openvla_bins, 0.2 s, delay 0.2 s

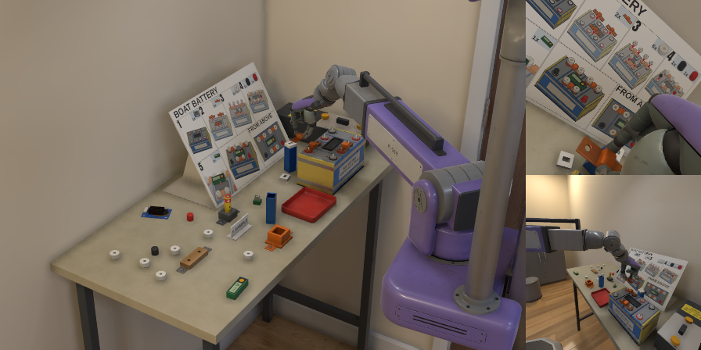R 110 -118 2345, -2 86 52, -75 -35 56, 0, tips 16 35 121, 15 66 122, 7 33 70, -8 29 64, -17 31 57. Base. Camera 1245, 0 -86 -50

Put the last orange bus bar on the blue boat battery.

151 116 153 127 119 124 0 128 128 128 128 128 128 128 128 128 128 128 128 128 128 128 128 128 128
